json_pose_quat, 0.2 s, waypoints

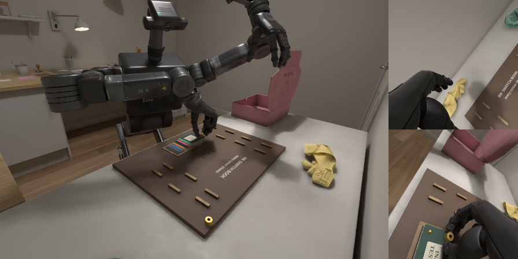R 452 58 808, 0 -1 -100, -13 99 -1, 19, tips 15 30 125, 24 63 126, 6 64 125, -10 40 66, -21 39 60. L 542 209 1067, 0 0 -100, -100 0 0, 96, tips 15 12 123, 21 -106 124, 4 -106 125, -13 -107 122, -28 -104 102. Camera 1016 -289 1121, -79 44 -42, 47 88 4
{"right": {"position": [0.452, 0.058, 0.808], "rotation": [0.002, 0.066, -0.998, 0.004], "gripper": 0.019, "thumb": [0.015, 0.030, 0.125], "index": [0.024, 0.063, 0.126], "middle": [0.006, 0.064, 0.125], "ring": [-0.010, 0.040, 0.066], "little": [-0.021, 0.039, 0.060]}, "left": {"position": [0.542, 0.209, 1.067], "rotation": [0.002, 0.708, -0.707, 0.000], "gripper": 0.096, "thumb": [0.015, 0.012, 0.123], "index": [0.021, -0.106, 0.124], "middle": [0.004, -0.106, 0.125], "ring": [-0.013, -0.107, 0.122], "little": [-0.028, -0.104, 0.102]}}

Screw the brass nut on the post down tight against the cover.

{"right": {"position": [0.451, 0.059, 0.807], "rotation": [0.001, 0.288, -0.958, 0.005], "middle": [0.006, 0.065, 0.125], "little": [-0.021, 0.039, 0.059]}, "left": {"position": [0.542, 0.210, 1.067]}}
